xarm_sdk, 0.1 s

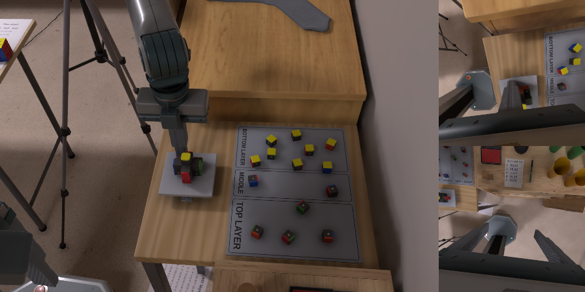R 422 -131 1196, 0 0 -100, 0 -100 0, 128. L 441 337 907, 0 -1 -100, 100 8 0, 0. Base. Camera 648 -197 1603, -14 62 -77, 98 17 -5
right.set_servo_cartesian([422.1, -131.1, 1196.3, 179.9, 0.1, 0.0])
right.set_gripper_position(850)
left.set_servo_cartesian([440.9, 337.5, 906.6, -179.8, 0.4, 94.5])
left.set_gripper_position(0)
base.move(0.0, 0.0, 0.0)

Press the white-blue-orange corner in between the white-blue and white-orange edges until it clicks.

right.set_servo_cartesian([422.0, -131.0, 1196.4, 179.9, 0.1, 0.0])
left.set_servo_cartesian([440.9, 338.2, 908.6, -179.8, 0.4, 94.5])
left.set_gripper_position(1)
base.move(0.1, 0.0, 0.0)
